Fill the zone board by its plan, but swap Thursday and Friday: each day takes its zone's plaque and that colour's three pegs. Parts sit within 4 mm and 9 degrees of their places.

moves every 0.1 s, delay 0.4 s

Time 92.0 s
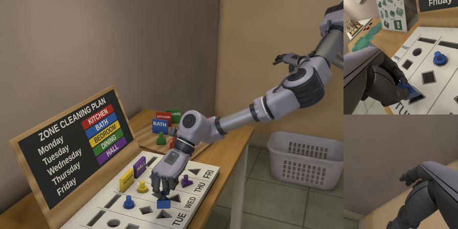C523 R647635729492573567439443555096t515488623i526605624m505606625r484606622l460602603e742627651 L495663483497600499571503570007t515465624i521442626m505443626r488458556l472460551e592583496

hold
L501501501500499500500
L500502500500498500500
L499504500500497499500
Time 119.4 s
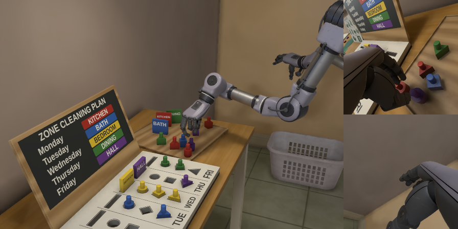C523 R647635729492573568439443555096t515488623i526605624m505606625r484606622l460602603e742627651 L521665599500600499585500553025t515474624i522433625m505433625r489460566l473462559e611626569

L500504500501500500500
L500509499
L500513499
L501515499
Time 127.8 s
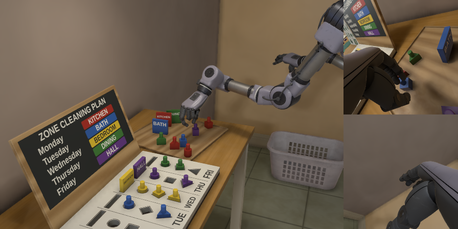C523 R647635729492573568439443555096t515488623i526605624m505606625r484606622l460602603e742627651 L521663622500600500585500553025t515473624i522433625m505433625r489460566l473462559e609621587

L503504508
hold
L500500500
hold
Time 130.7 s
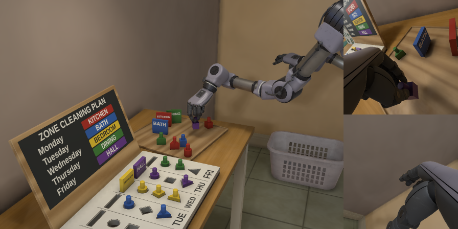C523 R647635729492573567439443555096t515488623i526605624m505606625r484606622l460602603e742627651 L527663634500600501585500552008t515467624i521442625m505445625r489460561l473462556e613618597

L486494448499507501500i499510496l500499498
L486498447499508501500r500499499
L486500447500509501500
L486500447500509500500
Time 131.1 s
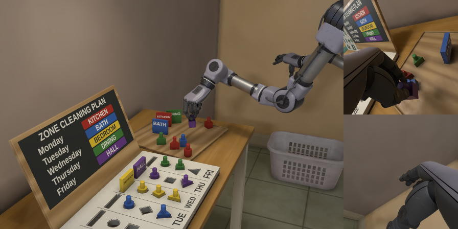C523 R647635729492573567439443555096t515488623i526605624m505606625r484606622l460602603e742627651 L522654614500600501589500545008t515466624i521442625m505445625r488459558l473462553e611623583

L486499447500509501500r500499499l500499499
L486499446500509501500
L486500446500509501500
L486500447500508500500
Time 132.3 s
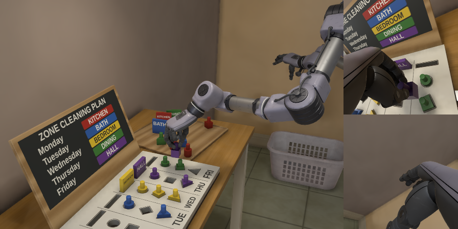C523 R647635729492574567439443555096t515488623i526605624m505606625r484606622l460602603e742627651 L504655547497600501599503511007t515466624i521442625m505445625r488457556l472460551e597599504

L499517495
L500510499
hold
hold
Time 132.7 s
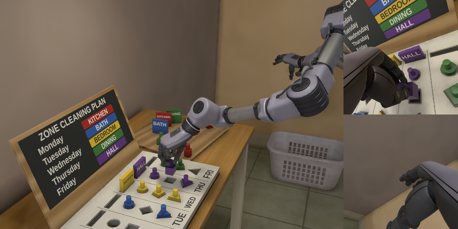C523 R647635729492573567439443555096t515488623i526605624m505606625r484606622l460602603e742627651 L500664532497600502600503505007t515466624i521442625m505445625r488457556l472460551e596590497

hold
hold
hold
L500501500500501500500
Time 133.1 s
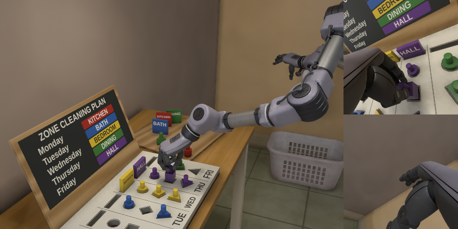C523 R647635729492573567439443555096t515488623i526605624m505606625r484606622l460602603e742627651 L500667531497600501600503505007t515466624i521442625m505445625r488457556l472460551e598595500

L499503500499504500500
L499505500498504500500
L499505501
L500505500499501500500
L500505500
L500505500
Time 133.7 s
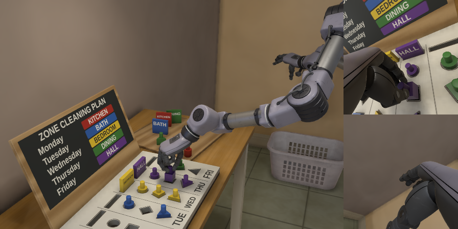C523 R647635729492573567439443555096t515488623i526605624m505606625r484606622l460602603e742627651 L500668531497600500600503502007t515466624i521442625m505445625r488457556l472460551e598595500

L500505500
L500505500
L500505500
L500505500t501489497i500506498m500505498
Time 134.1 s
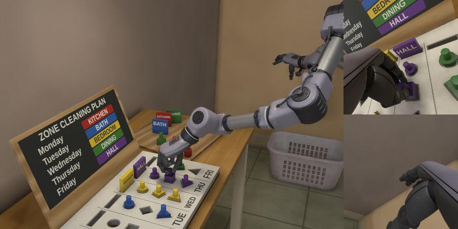C523 R647635729492573567439443555096t515488623i526605624m505606625r484606622l460602603e742627651 L499670531497600499600503501007t515466624i521442625m505445625r488457556l472460551e598598502

L500505500t500498500i500501500m500501500
L500504500t500501500i500499500m500499500
hold
Lt500500499i500499500m500499500
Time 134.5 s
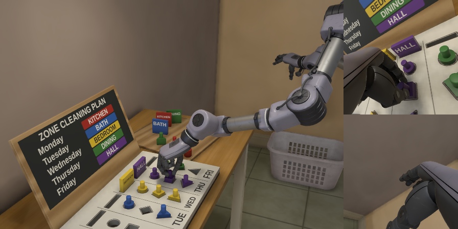C523 R647635729492573567439443555096t515488623i526605624m505606625r484606622l460602603e742627651 L500672532497600499600503501007t515466624i521442625m505445625r488457556l472460551e599600503

Lt500500499i500499500m500499500
Lt500504500i500496500m500495500
Lt500507500i501493500m500488499r500502504l500501503
Lr500503506l501502505
L500500500t500503500m500494500r500503507l501502506
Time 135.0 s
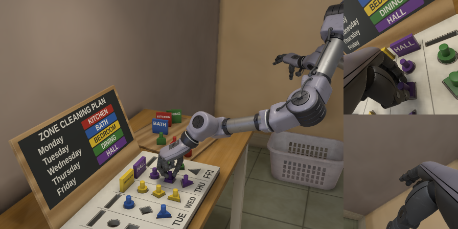C523 R647635729492573567439443555096t515488623i526605624m505606625r484606622l460602603e742627651 L500674531497600499600503501011t514468624i522441625m505443626r488457556l472460551e599601504

Lt501499500r500501506l500501505
L500496500r500500504l500501504
L500489500m500501500r500499503
L499483507500501500500
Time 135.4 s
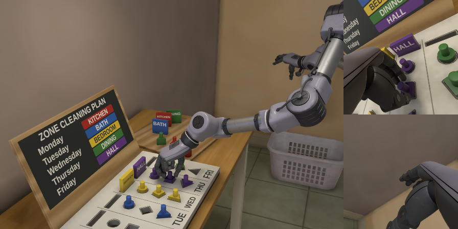C523 R647635729492573567439443555096t515488623i526605624m505606625r484606622l460602603e742627651 L500674531497600499600503501026t514475624i522434625m505433625r489460560l473462554e599601504

L498480519501503500500
L496482533501505500500
L494487544500507499500
L494491552500509499500
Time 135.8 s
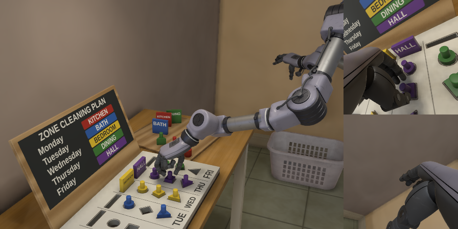C523 R647635729492573567439443555096t515488623i526605624m505606625r484606622l460602603e742627651 L500671532497600499600503500025t515473624i522433625m505433625r489460565l473463559e599599503

L494495553500510499500
L494497553500512500500
L493499552500513499500
L493499553500513499500
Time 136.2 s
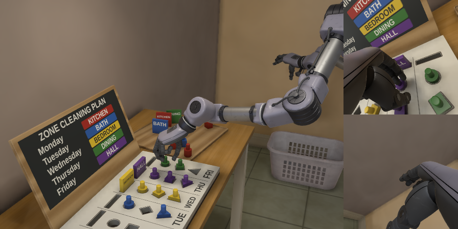C523 R647635729492573568439443555096t515488623i526605624m505606625r484606622l460602603e742627651 L498664546497600500600503492025t515473624i522433625m505433625r489460566l473463559e596601506

L494500553500513499500
L494501553500513500500
L494501552500513500500
L494501552500512499500
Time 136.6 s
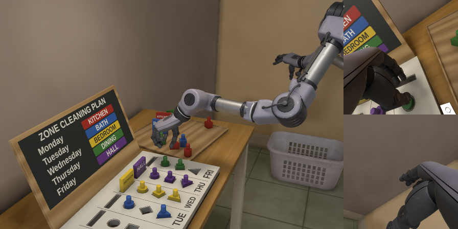C523 R647635729492573568439443555096t515488623i526605624m505606625r484606622l460602603e742627651 L495663569498600500597502475025t515473624i522433625m505433625r489460566l473463559e594611524

L494501552500510499500
L494502547500508500500
L495503541500506500500
L497504529500504500500
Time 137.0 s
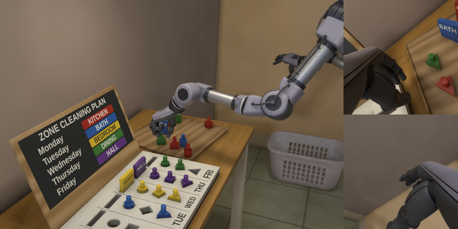C523 R647635729492573568439443555096t515488623i526605624m505606625r484606622l460602603e742627651 L492663591499600500590501457025t515473624i522433625m505433625r489460566l473463559e589615544

L498505519500503500500
L499505509
hold
hold
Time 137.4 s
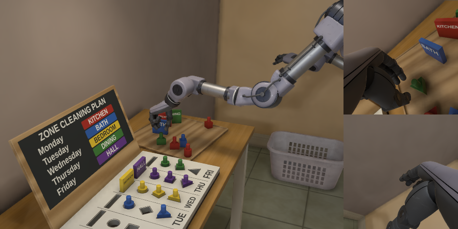C523 R647635729492573568439443555096t515488623i526605624m505606625r484606622l460602603e742627651 L490664610500600500585500447025t515473624i522433625m505433625r489460566l473463559e585613564

hold
hold
hold
L500505500
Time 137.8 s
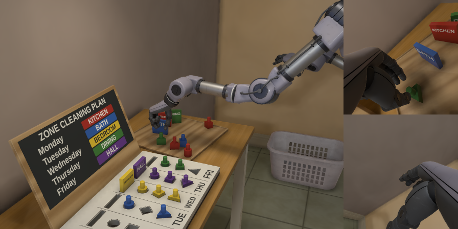C523 R647635729492573567439443555096t515488623i526605624m505606625r484606622l460602603e742627651 L490666614500600500584500446025t515473624i522433625m505433625r489460566l473463559e584611569

L499511500
L500515501
L500515501i500502500m500501500
L500513501t500497500i500505500m500505500
L500510500
L500507500i500505500m500505500
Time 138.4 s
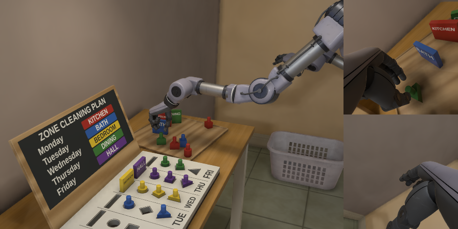C523 R647635729492573567439443555096t515488623i526605624m505606625r484606622l460602603e742627651 L490668614500600500584500446025t515473624i522433625m505433625r489460566l473463559e584611570

L500504500t500497501i500505500m500505500
Li500505500m500505500
Lt500496500i499506500m500505500
L500500500t500494500i499506500m500505500
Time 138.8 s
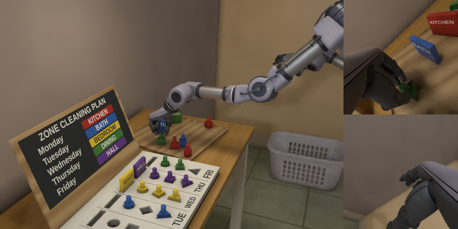C523 R647635729492573567439443555096t515488623i526605624m505606625r484606622l460602603e742627651 L489673614500600500584500446019t515471624i522437625m505437625r489460566l473463559e584610572

Lt500499500i500501500m500505500
Lt500495498i500504498m500502499
Lt501487496i499507497m500504497r500500498l500499499
Lt501482495i499509497m500505497r500500497l500500497
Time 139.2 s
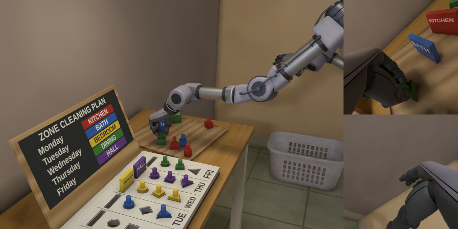C523 R647635729492573567439443555096t515488623i526605624m505606625r484606622l460602603e742627651 L489674614500600500584500446012t515469625i521442626m505443625r489460566l473463559e583610572

Lt501484495
L500496500t502485495m500506497r500500497l500500498
L500489499r500500497l500500498
L502478495500502500500l500500498
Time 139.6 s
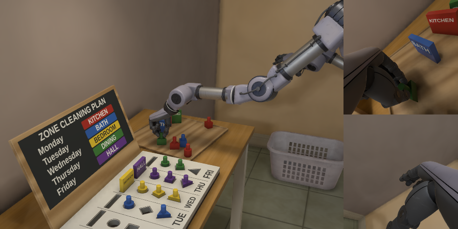C523 R647635729492573567439443555096t515488623i526605624m505606625r484606622l460602603e742627651 L490674614500600500584500446009t515468625i521444626m505444625r489460566l473463559e583610572

L506468488500504500500r500500497l500500498
L510464477500507500500t502485495i499510496m500507497l500499498
L516467466500511500500t502483494i499511496m500508496r500499497l500499498
L520475458500515500500t502481493i499512495l500499498
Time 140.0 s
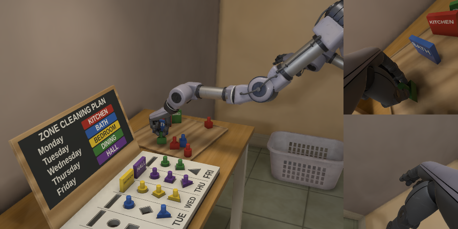C523 R647635729492573567439443555096t515488623i526605624m505606625r484606622l460602603e742627651 L490672614500600500584500446008t515467624i521444626m505444625r489460562l473462556e584610572

L522484456501518500500t502479493m500509496r500499498
L521490458501520499500r500499498l500499499
L518494462501520499500t502480493r500499499l500499499
L517496464501520499500
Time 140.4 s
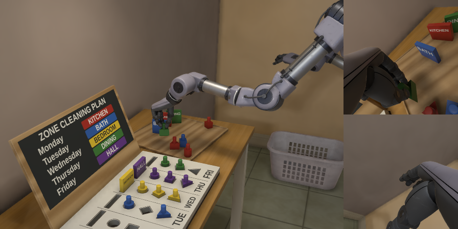C523 R647635729492573567439443555096t515488623i526605624m505606625r484606622l460602603e742627651 L494659605499600500578501438008t515467624i521444626m505445625r488459558l473462553e586614556

L517499465501520499500
L517500465501520499500
L516501465501519500500
L517502463501519500500
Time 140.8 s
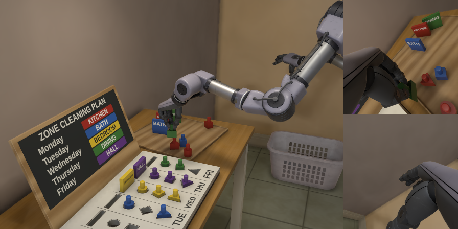C523 R647635729492574567439443555096t515488623i526605624m505606625r484606622l460602603e742627651 L502654588499600501559501419007t515467624i521444626m505445625r488458556l472461552e587608529

L518503461501519499500
L519506457501519499500
L521511454501518499500
L519517458501515499500
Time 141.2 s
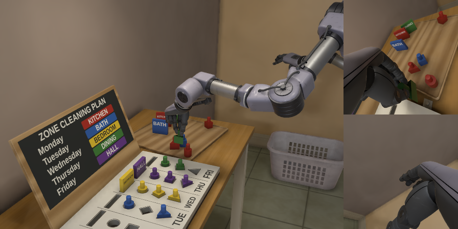C523 R647635729492573567439443555096t515488623i526605624m505606625r484606622l460602603e742627651 L510654574499600502534502406007t515467624i521444626m505445625r488458556l472460551e586595510

L515523466501511499500
L510524479501507500500
L505520490500503500500t502486496i499509497m500506497r500499499l500499499
L501513497
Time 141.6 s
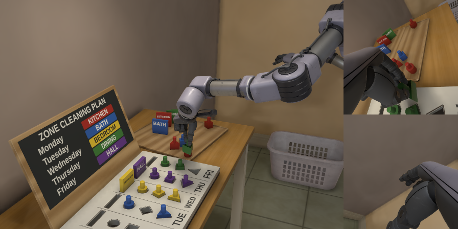C523 R647635729492573567439443555096t515488623i526605624m505606625r484606622l460602603e742627651 L518657557500600503507503400007t515467624i521444626m505445625r488458556l472460551e585579499

hold
L500501500
hold
hold
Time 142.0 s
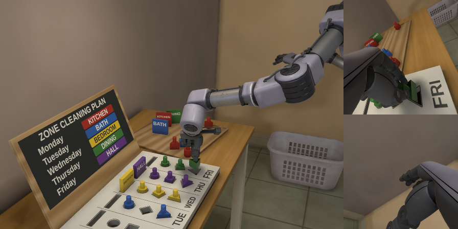C523 R647635729492573567439443555096t515488623i526605624m505606625r484606622l460602603e742627651 L523666547501600504496504400008t515467624i521444626m505445625r488457556l472460551e587582499

L499501500500501499500
L499503499500503499500
L499505499
L500505500
